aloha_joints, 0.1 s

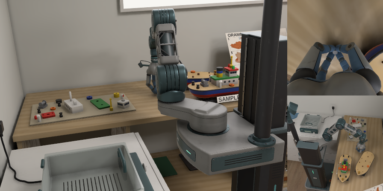R joints 53 46 30 94 0 56 77, 95 -549 25, 0 0 -100, -100 -7 0, 8, tips 0 -13 156, 13 0 157, 0 14 157, -14 0 157. Torso joints 577. Base. Camera 548 1013 557, -22 -92 -32, -97 25 -4
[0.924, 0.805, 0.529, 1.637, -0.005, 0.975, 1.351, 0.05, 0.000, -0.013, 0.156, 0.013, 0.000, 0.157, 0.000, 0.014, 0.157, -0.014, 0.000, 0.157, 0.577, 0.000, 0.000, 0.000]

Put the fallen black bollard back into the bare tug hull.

[0.953, 0.780, 0.503, 1.563, -0.006, 1.075, 1.366, 0.00, 0.000, -0.007, 0.153, 0.001, 0.000, 0.150, 0.000, 0.002, 0.151, -0.001, 0.000, 0.150, 0.577, 0.000, 0.000, 0.000]
